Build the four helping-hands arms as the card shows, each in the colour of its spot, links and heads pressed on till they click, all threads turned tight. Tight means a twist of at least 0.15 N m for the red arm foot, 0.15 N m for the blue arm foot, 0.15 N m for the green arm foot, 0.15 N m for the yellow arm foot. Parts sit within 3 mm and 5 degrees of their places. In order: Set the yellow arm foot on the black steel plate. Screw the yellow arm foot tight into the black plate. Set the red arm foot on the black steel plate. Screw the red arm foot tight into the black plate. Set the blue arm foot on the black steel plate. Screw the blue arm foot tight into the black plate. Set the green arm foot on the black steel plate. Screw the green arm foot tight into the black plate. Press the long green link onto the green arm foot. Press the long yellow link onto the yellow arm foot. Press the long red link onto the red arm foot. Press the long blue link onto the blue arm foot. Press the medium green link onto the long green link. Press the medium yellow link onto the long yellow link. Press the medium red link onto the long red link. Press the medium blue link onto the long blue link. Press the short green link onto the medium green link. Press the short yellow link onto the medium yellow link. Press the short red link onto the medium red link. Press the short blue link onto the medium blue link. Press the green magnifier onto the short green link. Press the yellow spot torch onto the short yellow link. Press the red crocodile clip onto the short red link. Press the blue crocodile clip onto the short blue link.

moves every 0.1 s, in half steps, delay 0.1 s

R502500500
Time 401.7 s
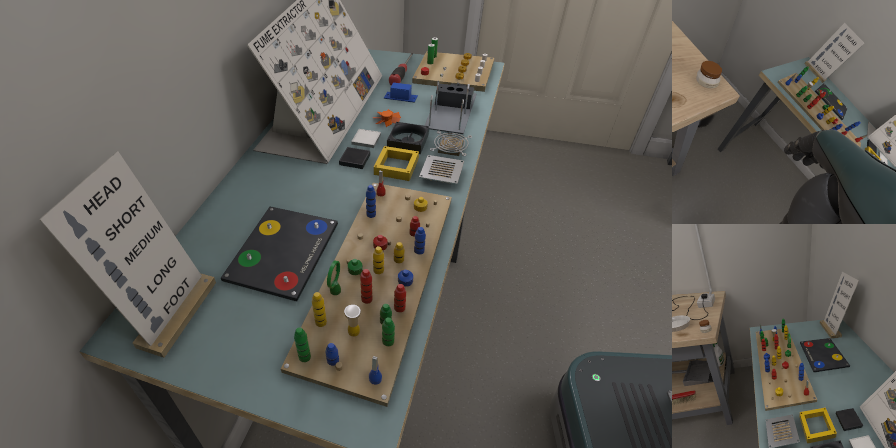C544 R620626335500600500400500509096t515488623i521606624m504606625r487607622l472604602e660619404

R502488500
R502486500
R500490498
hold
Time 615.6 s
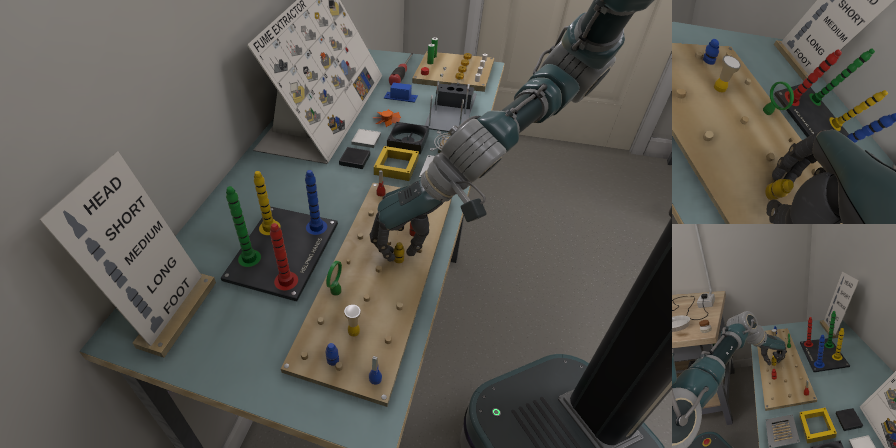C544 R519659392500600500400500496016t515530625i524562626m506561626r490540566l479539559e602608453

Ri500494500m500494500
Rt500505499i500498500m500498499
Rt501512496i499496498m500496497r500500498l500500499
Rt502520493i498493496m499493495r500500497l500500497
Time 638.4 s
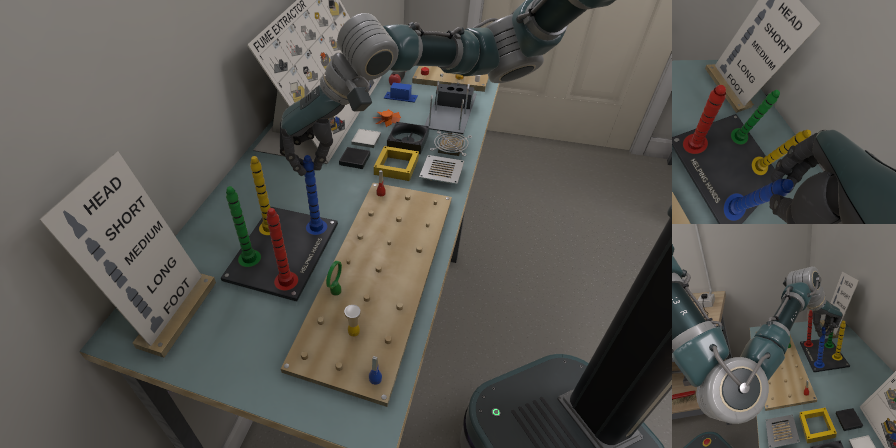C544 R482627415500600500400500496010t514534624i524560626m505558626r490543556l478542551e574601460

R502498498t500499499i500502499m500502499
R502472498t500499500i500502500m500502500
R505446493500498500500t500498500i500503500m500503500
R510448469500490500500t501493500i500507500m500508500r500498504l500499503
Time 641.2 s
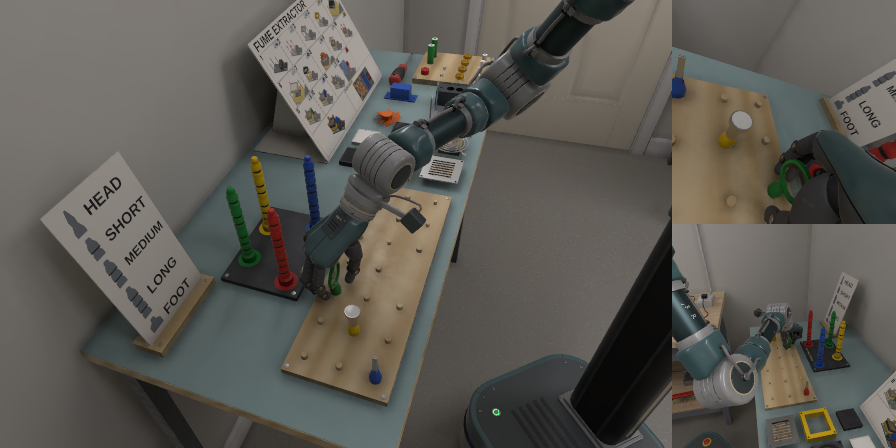C544 R492660375500600500414500448034t515522624i524571626m506571625r490541566l479539560e573610445

Rt500504501i500493500m500495500
Rt500505500m500495500
Rt500506500i500493500m500495500
Rt500506500i500493500m500495500
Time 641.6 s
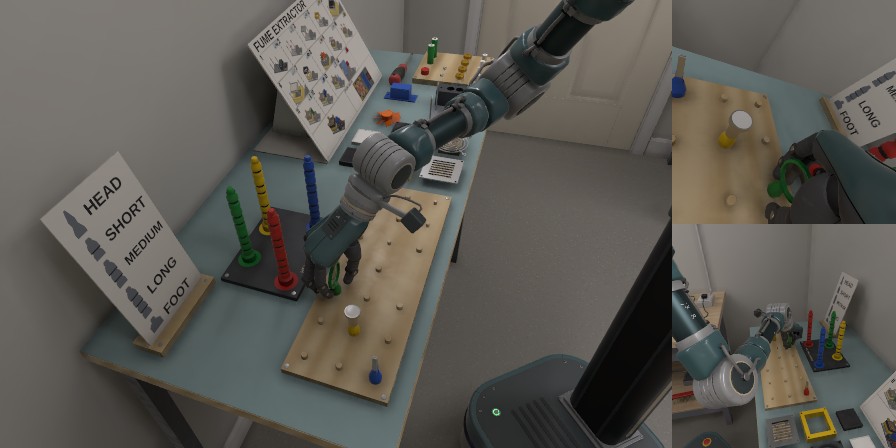C544 R492659375500600500414500449023t515527625i524564626m506566625r490541566l479539560e573610445

Rt500505500i500493500m500495500
Rt500506500i500497500m500495500
Rt500506500i500499499m500495500
Rt500506500m500494500
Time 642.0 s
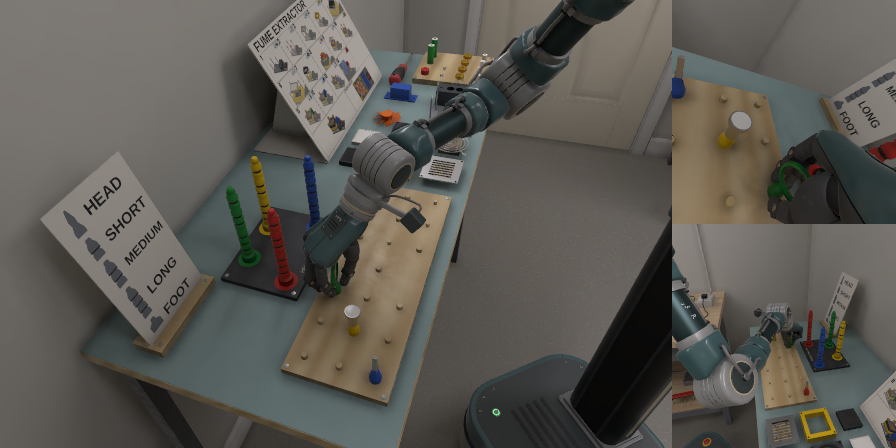C544 R491659375500600500414500449012t515534625i524561626m506560626r490541566l479539560e573610445

Rt500504499i499494499m500498499
Rt501510496i499491498m500495497r500500498l500501498
Rt501516493i498488496m499492495r500500497l501500497
Rt502519493i498488496m499490495l501501497
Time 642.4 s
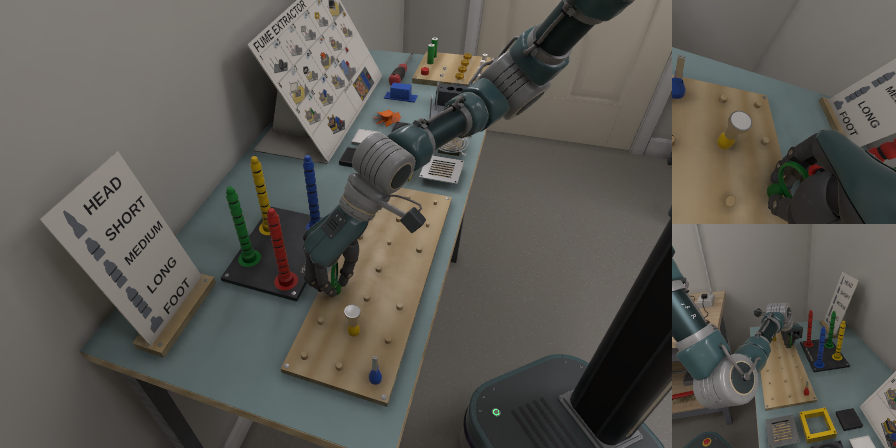C544 R491659375500600500414500449009t515535624i524558626m506560625r490541564l479539558e573610445

Rr500500497l501501497
Rt503518494r500500497
Rl500500498
Rr500500497l500500498
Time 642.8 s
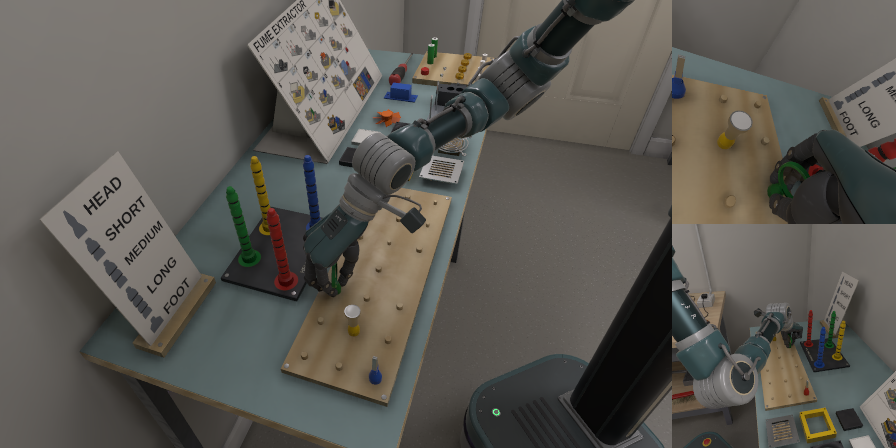C544 R491659375500600500414500449008t515535624i525558626m506559625r490541561l479540555e573610445

R502494500
R502466498r500501497l500501498
R502432498
R502402498
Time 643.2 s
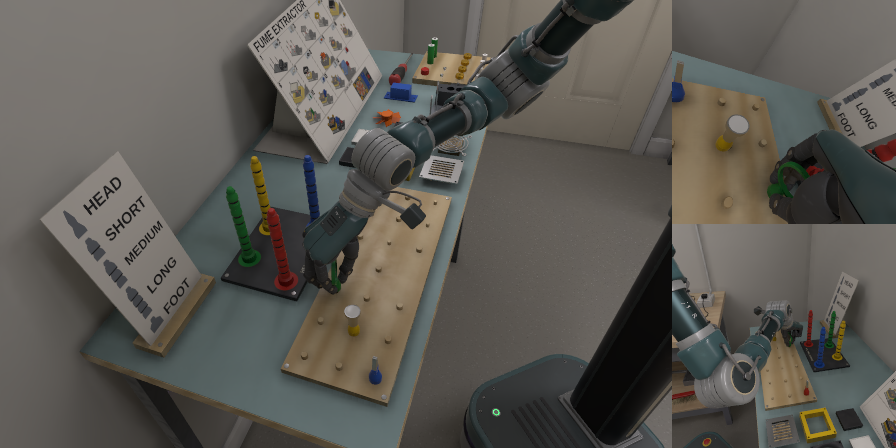C544 R491653375500600500414500449008t515535624i525558626m506559625r491541558l479541552e572609446

R502390498r499501499l500501499
R502384498
R500384498
R492388503r500501499l500500499
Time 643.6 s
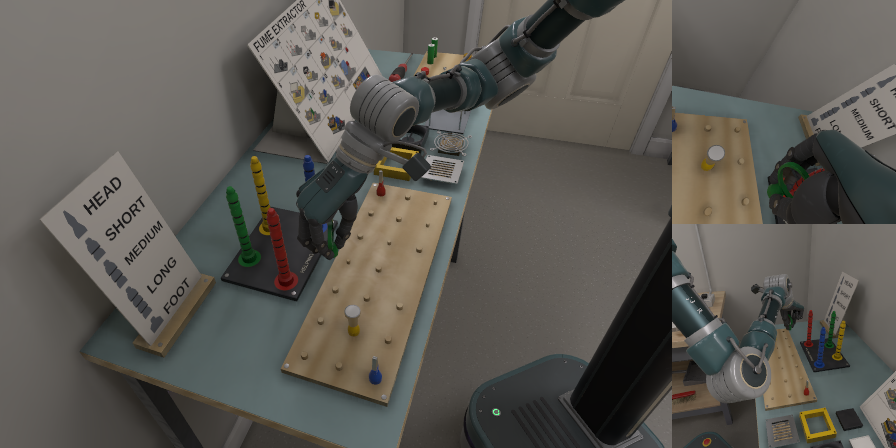C544 R491631376500600500414500448008t515535624i525558626m506559625r490542557l478542552e565606448

R476396511
R448426528
R420458542
R405484552
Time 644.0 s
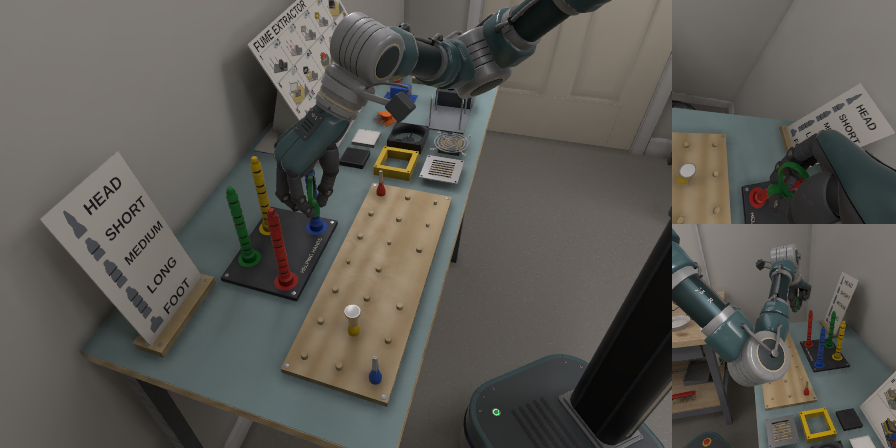C544 R481615381500600500414500448008t515535624i525558626m506559625r490543556l478542551e554600449

R400490554
R402492554
R405494552
R418506544
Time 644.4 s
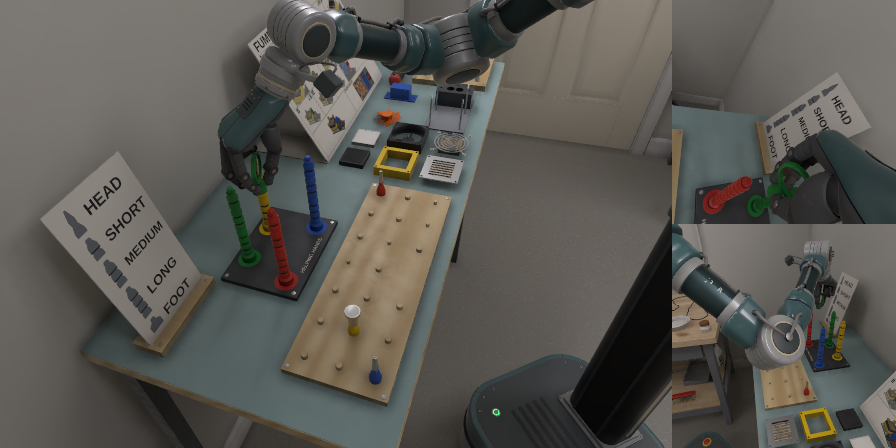C544 R461614392500600500415500448008t514535624i525558626m506559625r490543556l478542551e545593448

R435516534
R463514520
hold
hold
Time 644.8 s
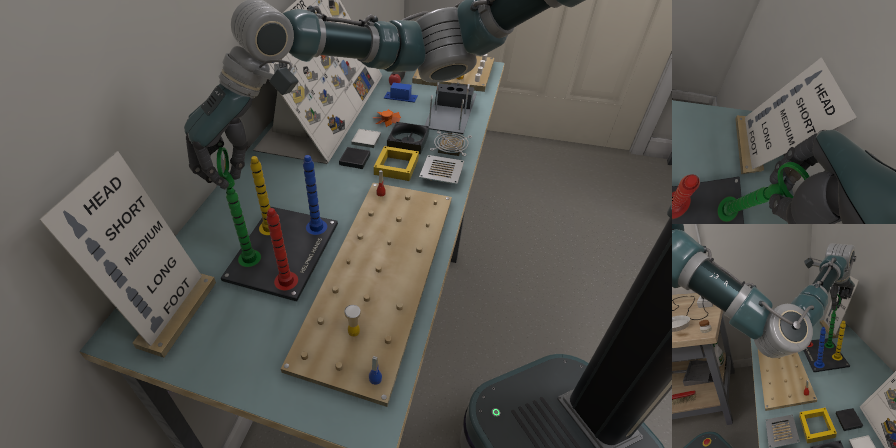C544 R451616396500600500415500448008t514535624i525557626m506559625r490543556l478542551e541591446

hold
Rt504518493i497489496
hold
R502502498t505526489i496485494m500487494
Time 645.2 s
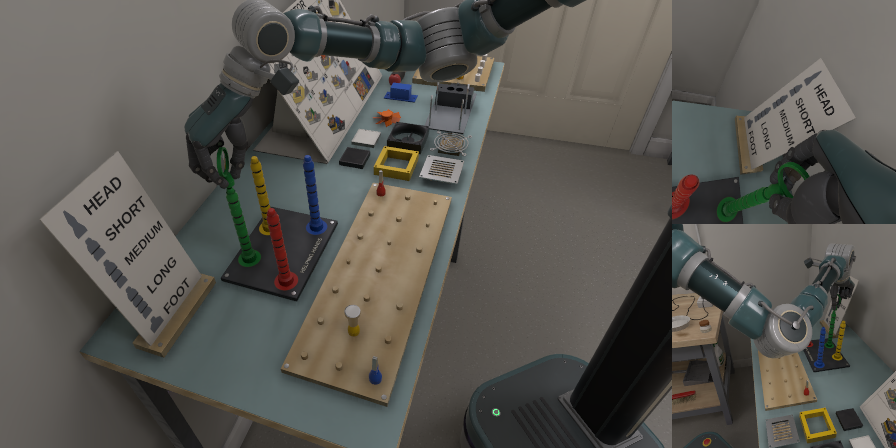C544 R451616396500600500415500448008t515535624i524558626m506559625r490543556l478542551e542591446

R504506497t506530486i496483493m499486493
R504512497t506531485i496483492m499485492
R504516499
R502520498
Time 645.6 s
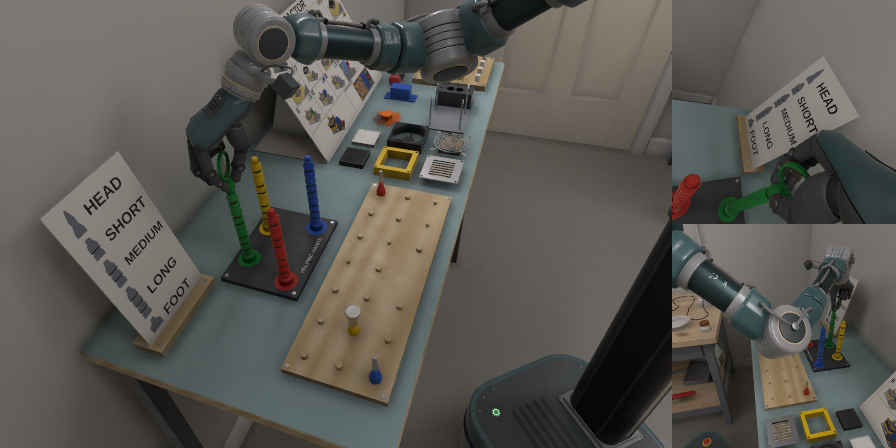C544 R451619396500600500415500448007t515536624i523558626m505559625r490543556l478542551e542592446

R502522498
R504524499
R504536501
R504542501
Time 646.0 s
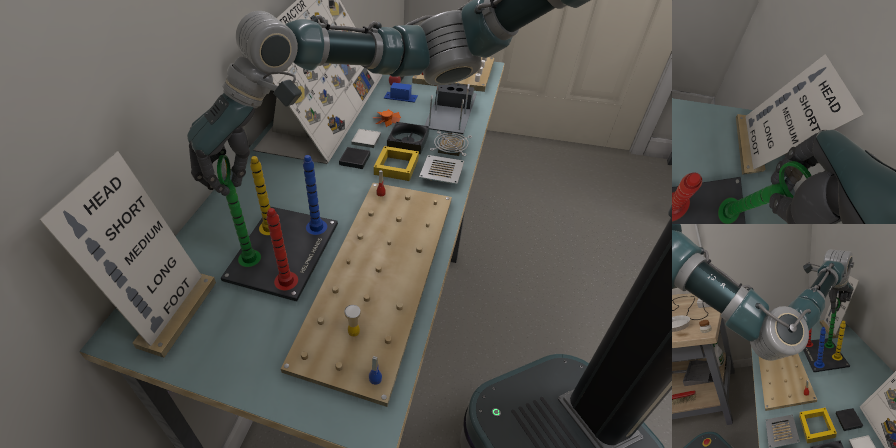C544 R451620396498600499414498448007t515536624i523557625m505558625r490543556l478542551e543593445

Rt504530486i497483493m500486493
R504524501
R504500501
R504488501
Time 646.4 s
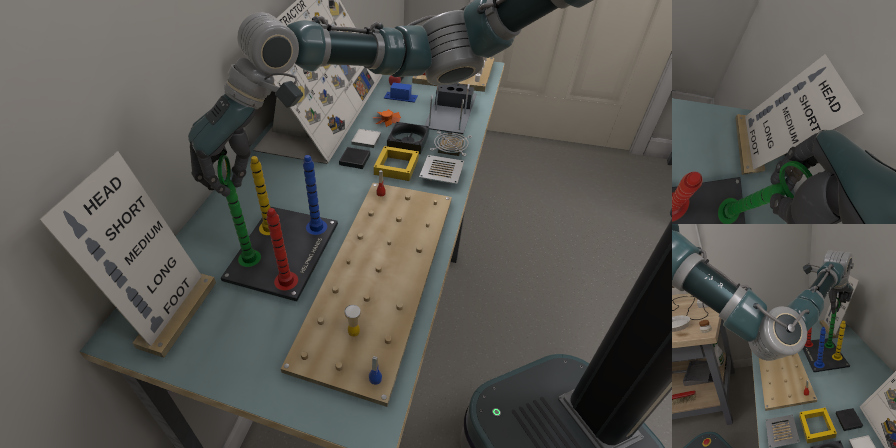C544 R451620396499600500414499448007t514536624i524557625m505559625r490543556l478542551e543593445

R504488499
R504488499500498500500
hold
R504490499
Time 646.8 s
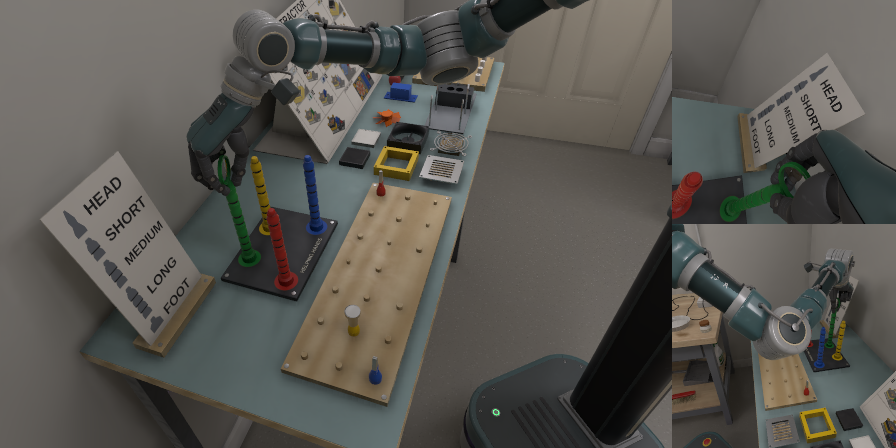C544 R451620396500600500415500447007t514536624i524557625m505559625r490543556l478542551e542592446

hold
R504492499t502516495i498491497m500492497
R502498498t500499500i500499500m500499500
R502500498i500501500m500501500
Rt500499500i500501500m500502500
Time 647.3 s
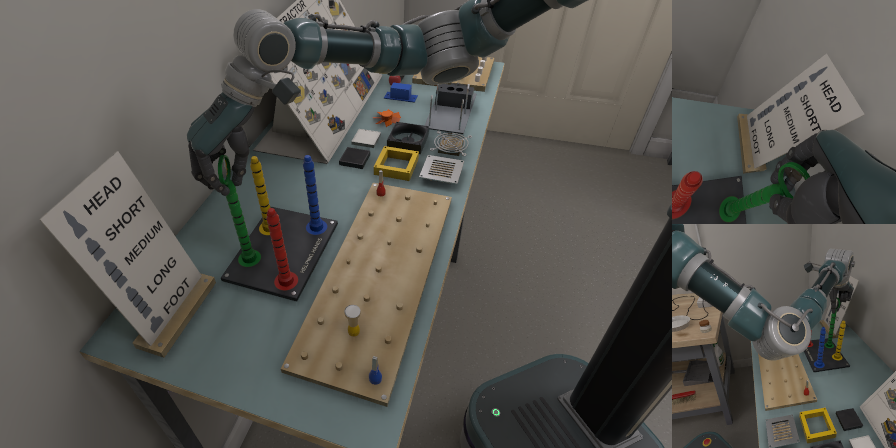C544 R451620396500600500415500447010t514534624i524559626m505559626r490543556l478542551e542592446

R504484499t500499500i500502500m500503500
R504452499t500498500i500502500m500503500
R504416499t501492500i500509500m500508500r500500503l500499503
R504392499t501490500i499511498m501510500r500499504
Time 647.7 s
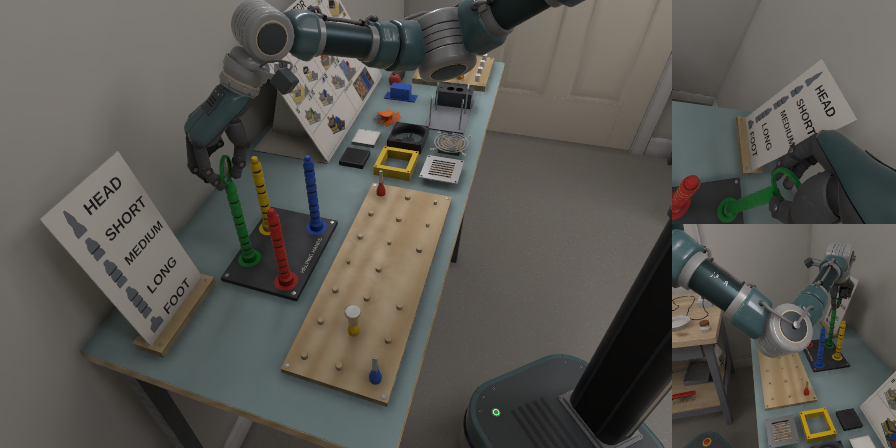C544 R451611396500600500415500447018t514531624i524564626m505564626r490543557l478541551e540590446

R520412484500506500500t501497500i499505498m501503499r500499503
R545460461500514500500t500498500i500502499m501501499r500497504l501499505
R564516442500518498500i500498501m501499500r500498504
R571550436500520500500l500500503
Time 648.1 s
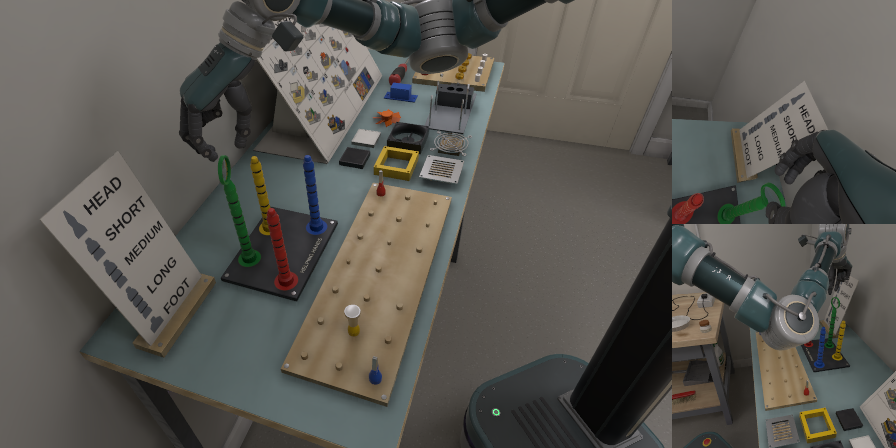C544 R458602390500600500411500454028t515526624i524570625m506568625r490540562l478540557e539589446

R570566438500522500500r500500502l500500502
R572574439500522500500i500499500r500500502
R570574438500522500500r500500502
R570574438500520500500
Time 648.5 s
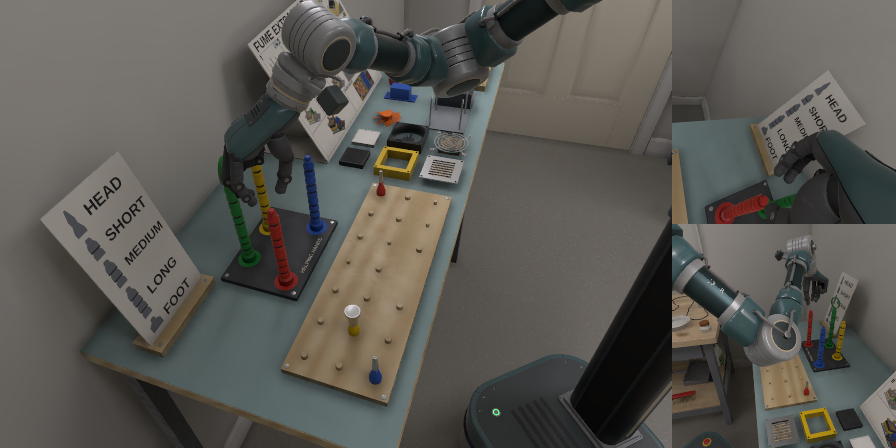C544 R472616378500600500405500469028t515525624i523569626m507569625r490540565l478540559e548600441

R570572438500520500500r500500501l501499501
R572572439500520500500
R573572437500522500500
R570572438502522500500
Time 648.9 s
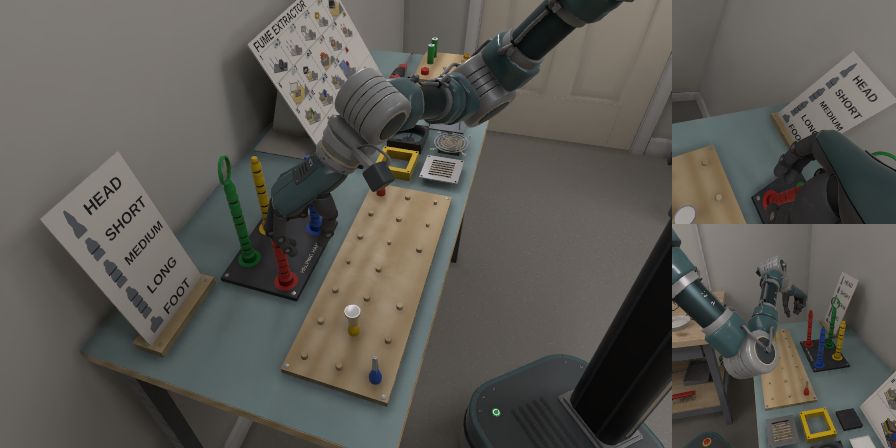C544 R487630366500600500401500483028t515525624i523569626m507569625r490540566l479539560e558610433

R566568442502520500500
R559560449500516500500
R543544463500512500500
R523520481
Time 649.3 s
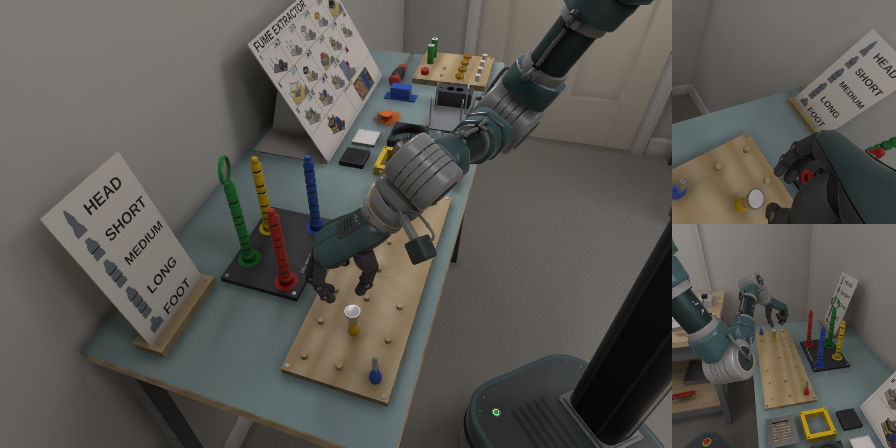C544 R498643355500600500400500495028t515525624i523569626m507569625r490540566l479539560e567616425

R507504495500502500500
hold
hold
hold
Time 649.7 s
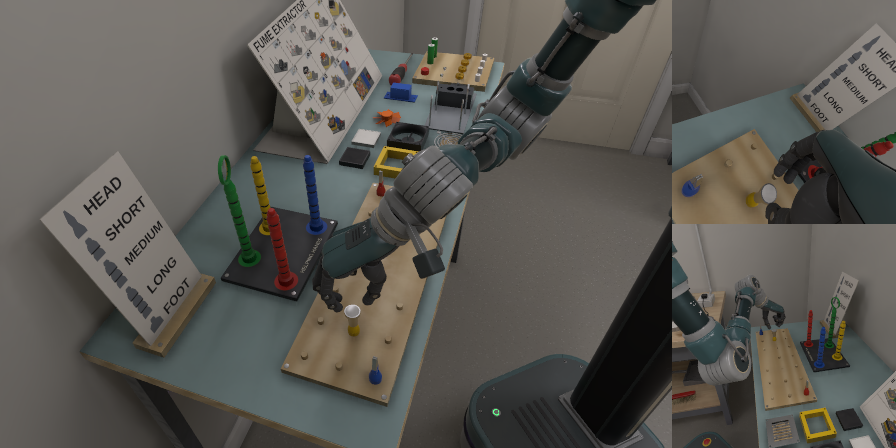C544 R499643355500600500400500496028t515525624i523569626m507569625r490540566l479539560e568616424

R504522499
R504546499
R504562499
R502560498
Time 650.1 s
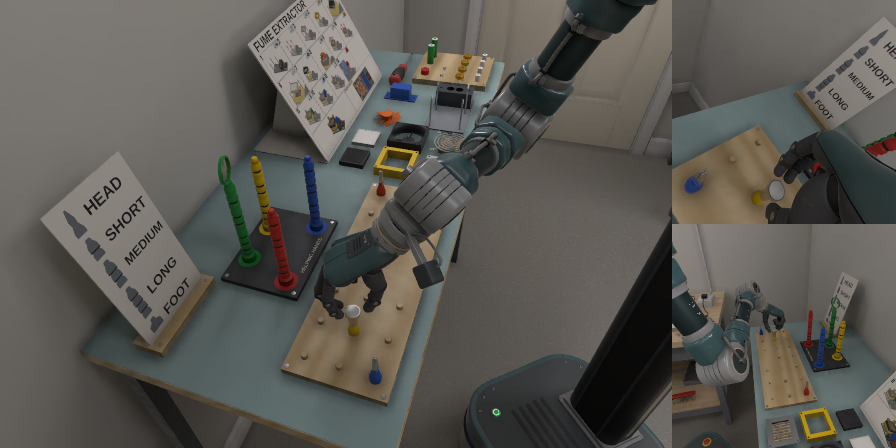C544 R499651355500600500400500496028t515525624i523569626m507569625r490540566l479539560e570617424

R502552498
R502538500
R504520501
R504506499
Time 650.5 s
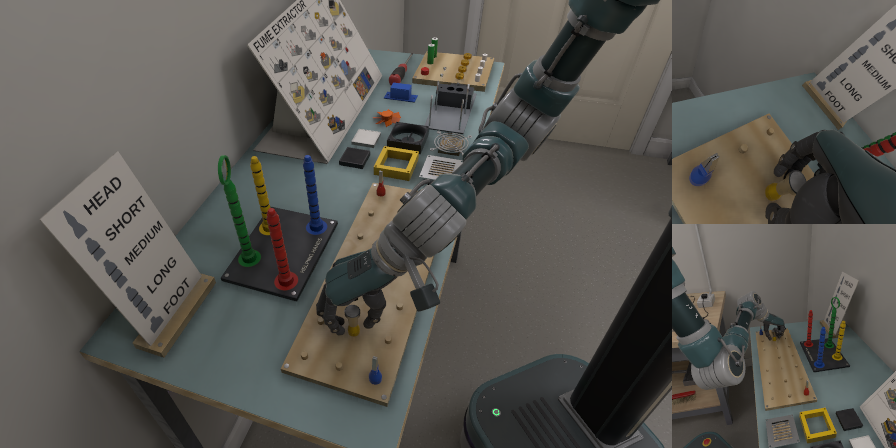C544 R499659355500600500400500496028t515525624i523569626m507569625r490540566l479539560e572618424

hold
Rt500502500i500496500m500497500
Rt500504500i500494500m500495500
Rt500504500i500494500m500495500
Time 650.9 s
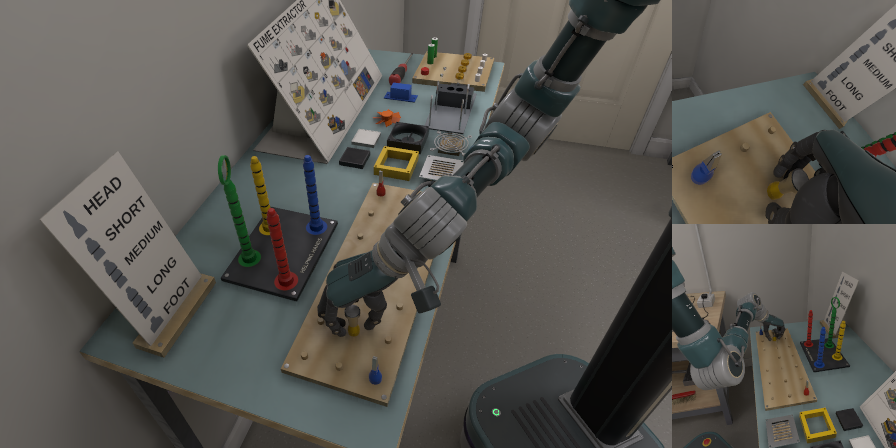C544 R499659355500600500400500496024t515527624i524565626m507566625r490540566l479539560e572618424

Rt500504500i500494500m500495500
Rt500504500i500494500m500495500
Ri500494500m500495500
Rt500504500i500499499m500494499
